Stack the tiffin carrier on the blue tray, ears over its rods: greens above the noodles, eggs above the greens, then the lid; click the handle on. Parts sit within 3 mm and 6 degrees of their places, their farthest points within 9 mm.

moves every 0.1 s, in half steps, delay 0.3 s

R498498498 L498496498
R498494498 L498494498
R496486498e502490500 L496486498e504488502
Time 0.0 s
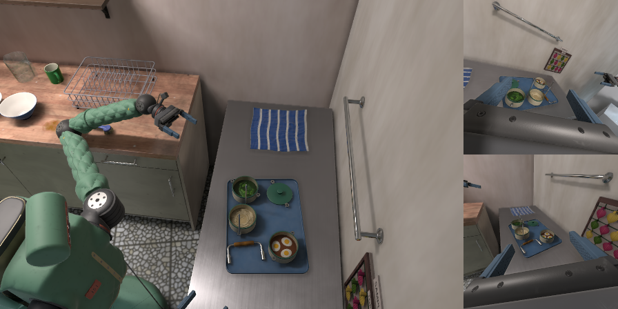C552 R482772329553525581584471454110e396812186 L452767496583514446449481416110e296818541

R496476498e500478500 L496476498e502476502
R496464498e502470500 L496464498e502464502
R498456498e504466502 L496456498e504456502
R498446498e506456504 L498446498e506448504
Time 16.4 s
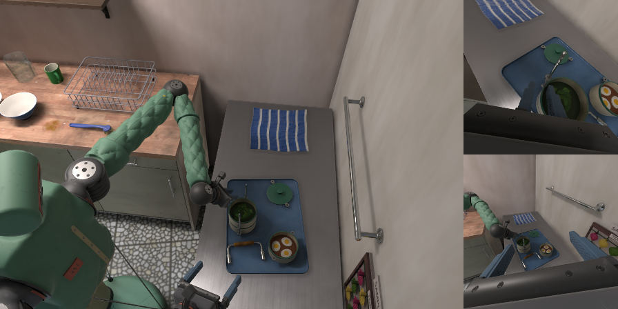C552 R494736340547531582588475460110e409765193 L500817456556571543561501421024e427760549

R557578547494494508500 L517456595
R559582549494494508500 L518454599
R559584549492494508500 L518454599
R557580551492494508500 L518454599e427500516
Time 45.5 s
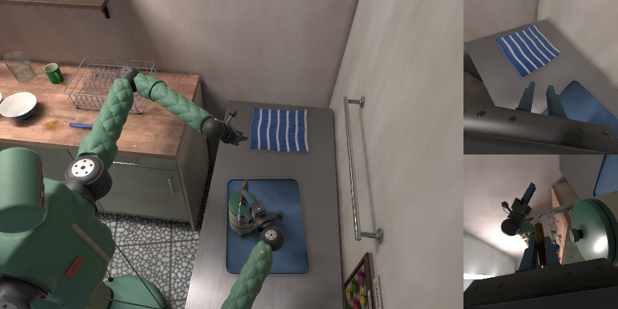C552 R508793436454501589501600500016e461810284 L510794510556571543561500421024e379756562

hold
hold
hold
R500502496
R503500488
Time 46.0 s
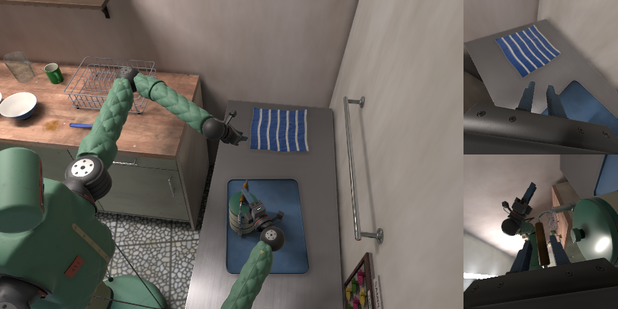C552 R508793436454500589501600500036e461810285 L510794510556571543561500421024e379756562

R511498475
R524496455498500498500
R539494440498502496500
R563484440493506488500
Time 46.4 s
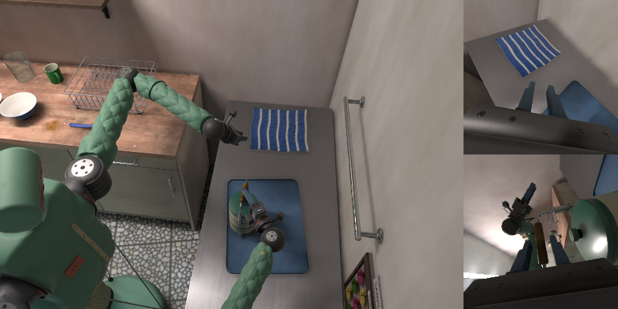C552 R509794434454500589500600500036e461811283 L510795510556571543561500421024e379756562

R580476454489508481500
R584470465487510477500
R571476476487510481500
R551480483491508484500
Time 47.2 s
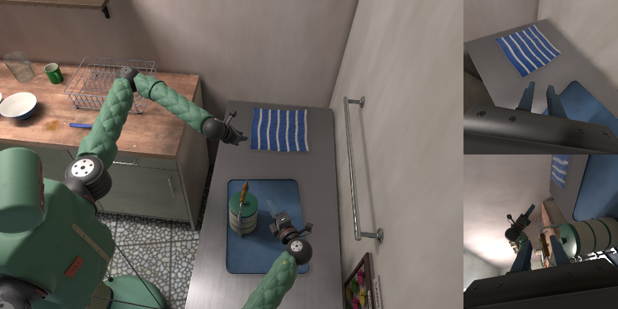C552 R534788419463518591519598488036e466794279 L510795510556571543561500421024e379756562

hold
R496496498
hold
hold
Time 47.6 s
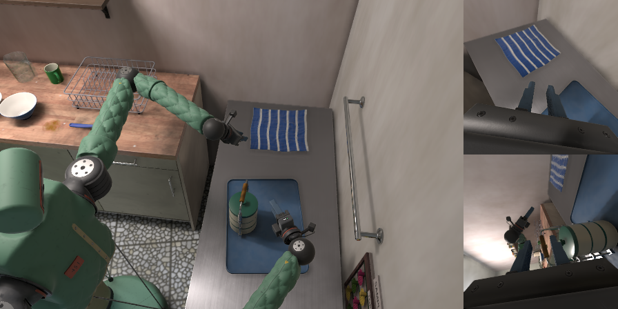C552 R535788419464519591520597487036e466793279 L510794510556571543561500421024e379756562

hold
hold
hold
hold
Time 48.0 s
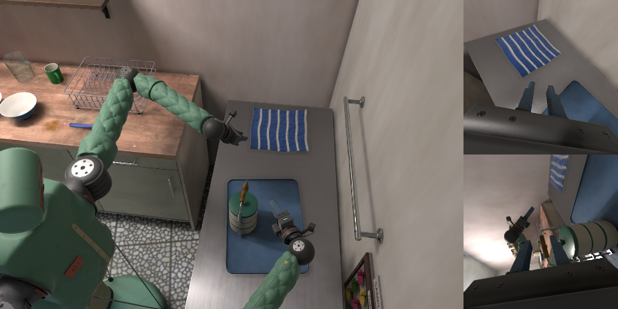C552 R535788419464519591520597487036e466793279 L510794510556571543561500421024e379756562

hold
hold
hold
hold
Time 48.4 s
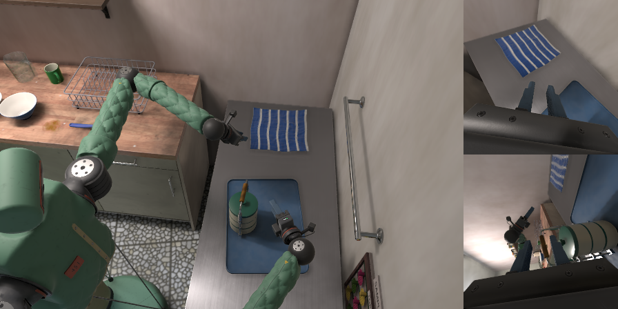C552 R535788419464519591520597487036e466793279 L510794510556571543561500421024e379756562

done
